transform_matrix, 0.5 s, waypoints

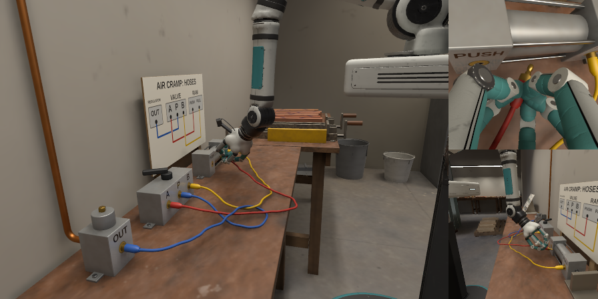R 613 59 65, 70 -18 -69, -50 -82 -29, 5, tips 0 -10 139, 7 -3 137, 5 7 139, -2 13 141, -11 -10 141. Base. Camera -12 891 380, 58 -77 -27, -80 -60 -4
matrix: 0.507 -0.498 0.703 0.613 -0.549 -0.816 -0.183 0.059 0.665 -0.293 -0.687 0.065; gripper: 0.005; thumb: 0.000 -0.010 0.139; index: 0.007 -0.003 0.137; middle: 0.005 0.007 0.139; ring: -0.002 0.013 0.141; little: -0.011 -0.010 0.141
base: 0.000 0.000 0.000

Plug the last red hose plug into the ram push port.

matrix: 0.674 -0.219 0.706 0.597 -0.334 -0.942 0.026 0.072 0.659 -0.253 -0.708 0.060; gripper: 0.014; thumb: 0.000 0.007 0.126; index: -0.017 0.005 0.115; middle: -0.011 -0.015 0.114; ring: 0.011 -0.017 0.111; little: 0.019 0.008 0.111
